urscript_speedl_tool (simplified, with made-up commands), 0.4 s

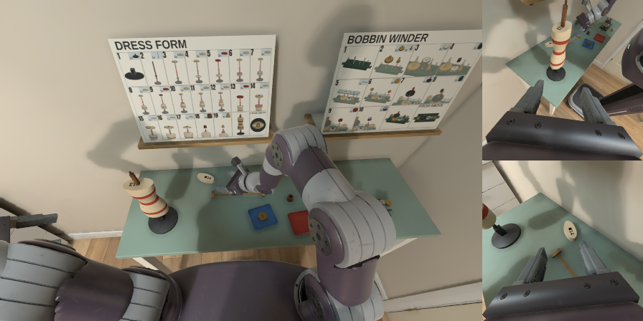R -70 694 457, -69 60 41, 50 -2 87, 63. L -482 525 194, 65 61 45, 57 0 -82, 71. Base. Camera 801, 0 77 63, 100 0 0

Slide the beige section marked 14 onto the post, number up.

right: speedl(in_tool([0.004, -0.078, 0.177, 0.28, -0.02, -0.15]), a=5)
right: rq_move(84)
left: speedl(in_tool([0.000, 0.000, 0.000, 0.00, 0.00, 0.00]), a=5)
left: rq_move(61)
set_base([0.000, 0.000, 0.000])
